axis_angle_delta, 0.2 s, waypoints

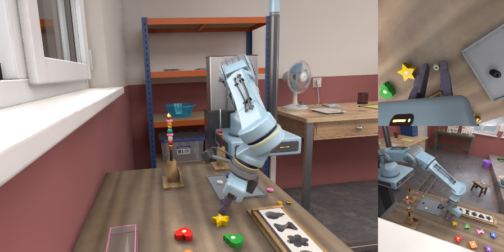R 680 -271 15, -17 -38 -91, -91 41 0, 24. Camera 1278 -432 330, -97 13 -19, 14 99 -4

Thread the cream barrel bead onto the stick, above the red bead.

position: 0.0 0.0 0.0; gripper: 0.0
